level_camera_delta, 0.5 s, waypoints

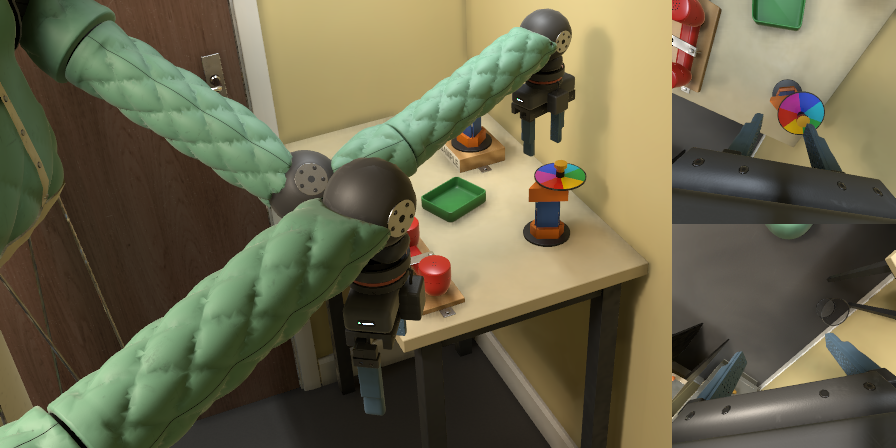R -21 686 708, 0 100 0, 24 0 97, 110. L 284 863 1427, 0 100 -1, 82 0 57, 57. Base. Camera 1072, -6 57 82, 99 11 0

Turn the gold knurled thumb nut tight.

R499500499 L416484471501500500503 B500500500
